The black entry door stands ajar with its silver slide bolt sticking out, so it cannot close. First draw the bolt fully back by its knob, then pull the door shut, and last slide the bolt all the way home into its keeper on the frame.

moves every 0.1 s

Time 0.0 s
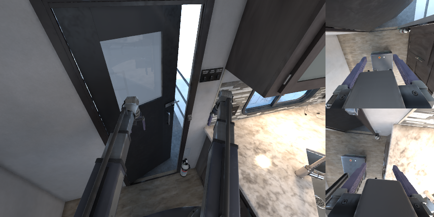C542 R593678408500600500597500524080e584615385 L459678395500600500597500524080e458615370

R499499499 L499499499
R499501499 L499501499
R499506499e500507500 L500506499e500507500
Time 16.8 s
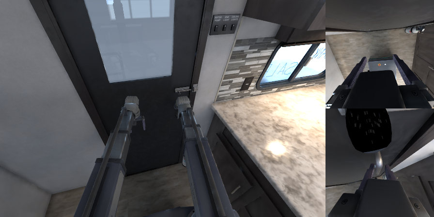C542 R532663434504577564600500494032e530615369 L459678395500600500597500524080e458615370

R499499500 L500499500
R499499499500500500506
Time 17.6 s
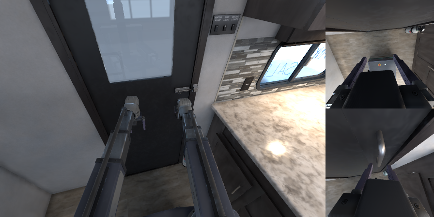C542 R531666426501582558600499500042e531615365 L460678395500600500597500524080e459615370

R499515483486490497500
R499515487486490497500
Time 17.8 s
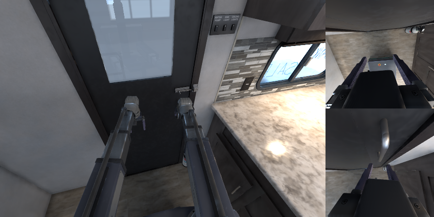C542 R531670423499587550600497508042e532615366 L460678395500600500597500524080e458615370

R500513490486490496500
R501511492487490496500
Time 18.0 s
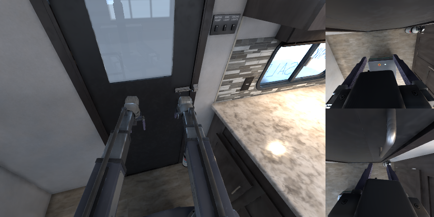C542 R531672421498591541599495515042e533615369 L460678395500600500597500524080e459615370

R501508494489492496500
R500506495491493497500
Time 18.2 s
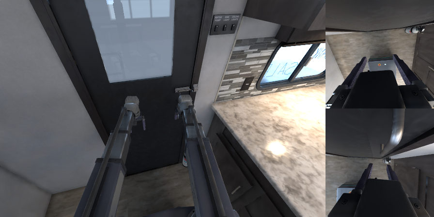C542 R531674420498594535598494521042e533615372 L460678395500600500597500524080e458615370

R500503497495496498500
hold
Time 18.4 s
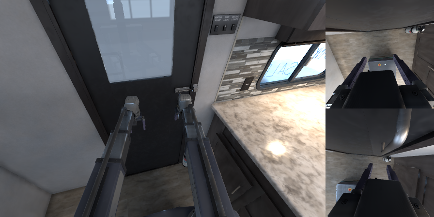C542 R531675419498595532597494523042e533615374 L460678395500600500597500524080e459615370

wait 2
R500498500 L499497499
R500493500e499494501 L499493499e500494500
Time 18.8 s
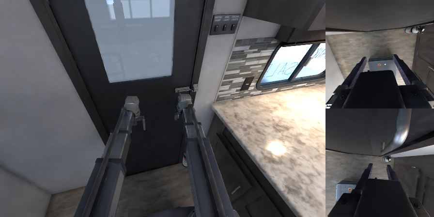C542 R531675419498595532597494523042e533615375 L460678395500600500597500524080e458615370

R500487500e499488501 L500487500e500488500
R499480499e499482500 L500480500e500482500
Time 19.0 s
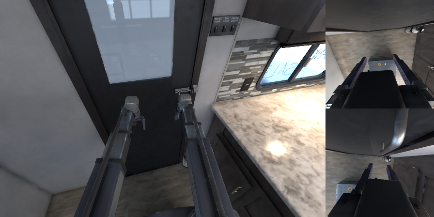C542 R531675419498595532597494523042e533615375 L459678395500600500597500524080e458615370

R499474499e499478499 L500474500e500478500
R500469499e500476497 L500469499e500476500
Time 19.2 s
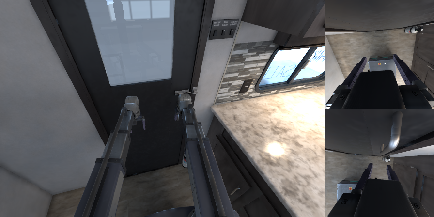C542 R531675419498595532597494523042e533615374 L460678395500600500597500524080e458615370

R500468500e500476497 L500468499e500476500
R500470500e500476499 L500469499e500476500
